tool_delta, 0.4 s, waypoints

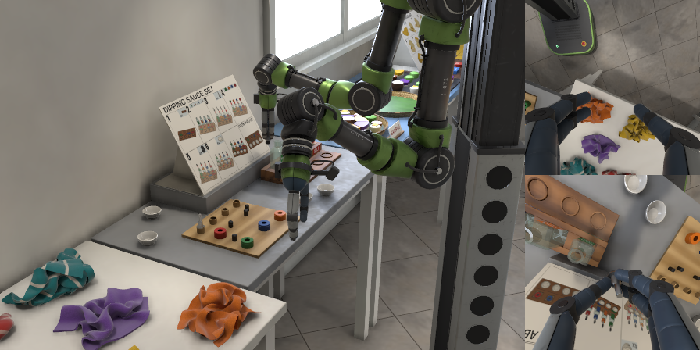R 7 784 2132, -1 100 -10, 2 -10 -100, 4, tips 0 -10 145, 12 12 147, -12 10 146. L 60 656 1248, 0 100 0, -17 0 -99, 59, tips 0 38 145, 12 -38 146, -12 -38 146. Base. Camera 968, -1 40 92, 100 1 0

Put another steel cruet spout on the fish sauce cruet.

R565392480501499530496t500503499i500496499m500497499 L500500500500500500501t500500500i500500500m500500500 B500500500
